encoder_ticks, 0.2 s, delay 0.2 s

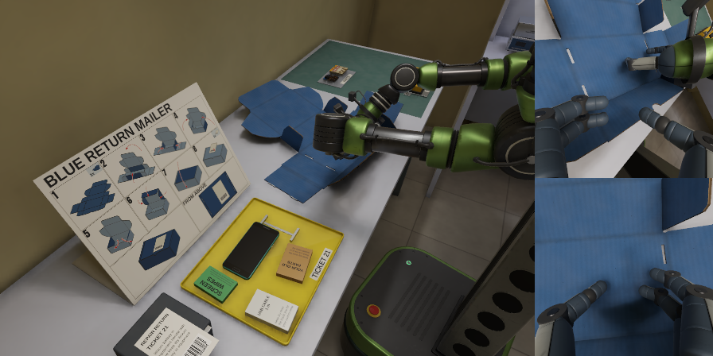R joints -28 -10 90 32 -46 93, 442 -20 20, 43 -5 -90, 0 -100 5, 50, tips 0 -32 143, 12 43 146, -12 27 143. L joints 15 -16 97 67 -105 45, 363 106 92, 27 -56 -78, -45 -79 41, 36, tips 0 27 130, 12 -27 131, -12 -26 131. Torso joints 707. Base. Camera 13 850 667, 50 -56 -66, -74 -67 1
1730,1933,3069,2409,1526,3103,50,0,-32,143,12,43,146,-12,27,143,2215,1863,3153,2809,853,2556,36,0,27,130,12,-27,131,-12,-26,131,707,0,0,2048

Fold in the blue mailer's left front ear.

1731,1936,3046,2414,1533,3094,71,0,-44,145,12,43,147,-12,44,147,1964,1740,3329,2513,1025,2393,20,0,14,124,12,-18,128,-12,-17,128,706,0,0,2048
